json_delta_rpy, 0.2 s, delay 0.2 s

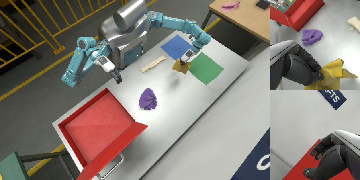R 443 -315 448, 47 2 -88, 88 4 47, 33, tips 15 23 124, 21 70 125, 4 71 126. L 523 205 202, 0 14 -99, -4 99 14, 0, tips 15 -36 125, 20 -51 126, 6 -50 126. Base. Camera 762 -413 1039, -33 21 -92, 62 79 -4

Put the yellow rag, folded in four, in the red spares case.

{"base": {"forward": 0.0, "left": -26.0, "turn_left": 0.0}}
